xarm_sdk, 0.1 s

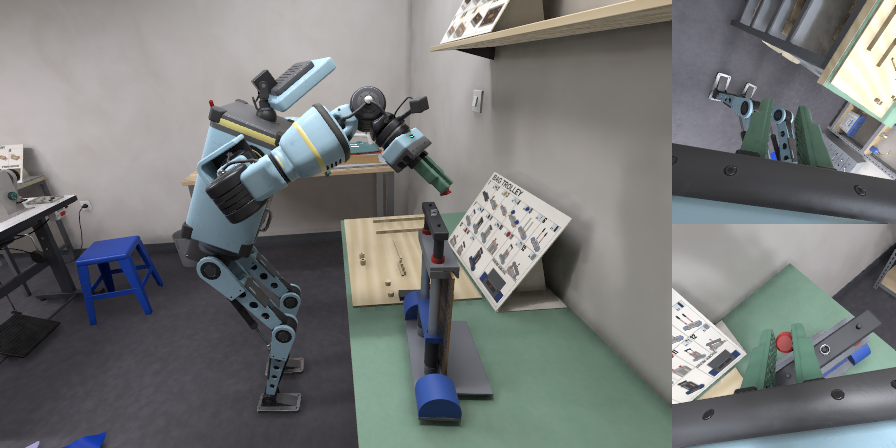R 540 -610 1191, 65 -38 -66, -51 -86 -1, 17. L 292 457 934, 20 -55 -81, 29 -76 58, 23. Base. Camera 337 -1248 1403, -1 91 -40, 100 -2 -7
right.set_servo_cartesian([540.5, -610.5, 1190.9, -179.4, -48.8, -31.1])
right.set_gripper_position(131)
left.set_servo_cartesian([291.9, 456.7, 934.4, 144.3, 0.3, 20.8])
left.set_gripper_position(180)
base.move(0.0, 0.0, 0.0)

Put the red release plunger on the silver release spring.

right.set_servo_cartesian([536.9, -614.1, 1188.9, -179.4, -48.8, -31.1])
right.set_gripper_position(3)
